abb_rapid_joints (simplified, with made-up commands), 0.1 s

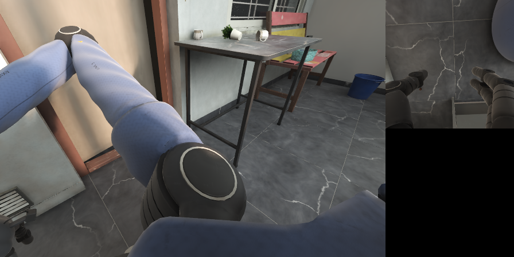R joints 113 47 -113 137 -74 6 46, 530 -211 329, 0 1 -100, -67 74 0, 100, tips 0 -62 177, 15 60 178, -15 60 178. Torso joints 47. Base. Head -86 35. Camera 60 -91 880, 6 -82 -58, -100 -7 0
MoveAbsJ [112.9,46.6,-113.2,137.1,-74.3,5.6,46.3], v10, fine, tool0;
g_MoveTo 99.7;
Set_thumb [0.0,-61.9,176.9];
Set_index [15.2,60.4,178.1];
Set_middle [-15.2,60.1,178.1];
Set_torso [47.4];
Set_base [0.0,0.0,0.0];
Set_head [-85.8,34.9];

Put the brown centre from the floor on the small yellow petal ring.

MoveAbsJ [112.9,46.5,-113.2,137.2,-74.3,5.5,46.3], v300, fine, tool0;
g_MoveTo 100.0;
Set_thumb [0.0,-62.0,176.9];
Set_index [15.2,61.2,178.0];
Set_middle [-15.2,60.3,178.5];
Set_base [41.1,3.1,-5.6];
